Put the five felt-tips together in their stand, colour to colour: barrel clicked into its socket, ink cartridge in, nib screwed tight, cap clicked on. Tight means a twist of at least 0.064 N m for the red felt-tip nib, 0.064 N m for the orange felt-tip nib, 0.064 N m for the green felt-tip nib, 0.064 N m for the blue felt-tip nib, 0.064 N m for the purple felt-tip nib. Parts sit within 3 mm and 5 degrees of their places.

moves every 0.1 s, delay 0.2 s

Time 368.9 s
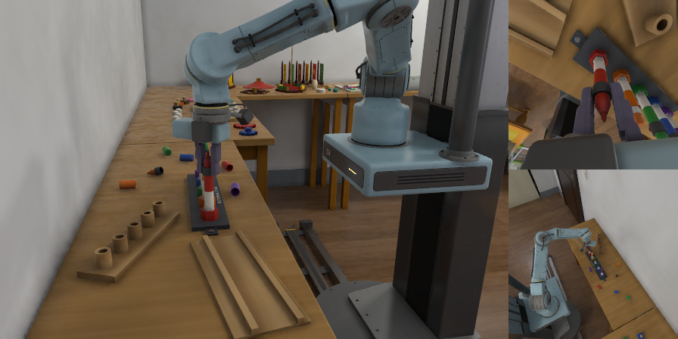C518 R478561448500600500411500545019e555482457

hold
hold
R500499500
R501493499
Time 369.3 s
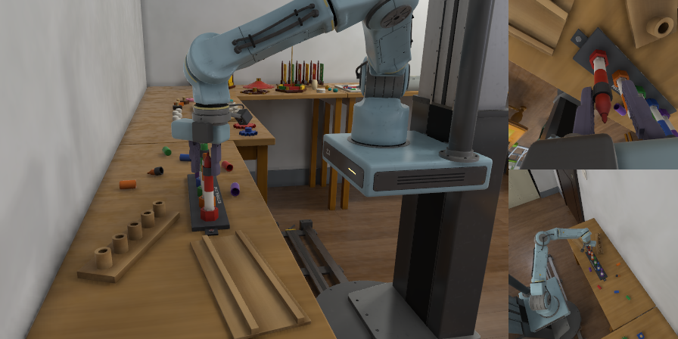C518 R478561448500600500410500544033e555482457

R502484499
R501475502e504488505
R497471507500498500500e502486507
R489477521498490500500
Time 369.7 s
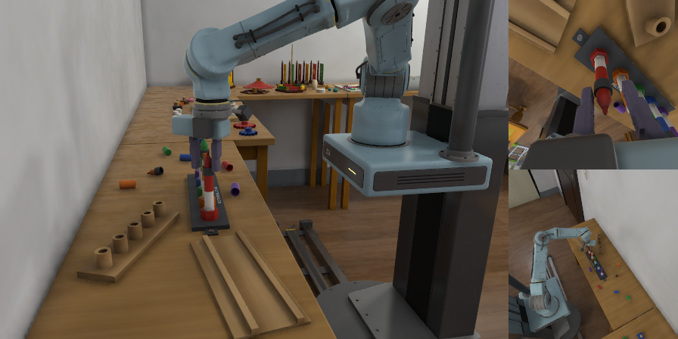C518 R479558448500600500410500543033e556480458

R481486536497482501500
R475496546495475501500e472477526
R475502547494470501500e462471538
R474505549494468500500e458474544
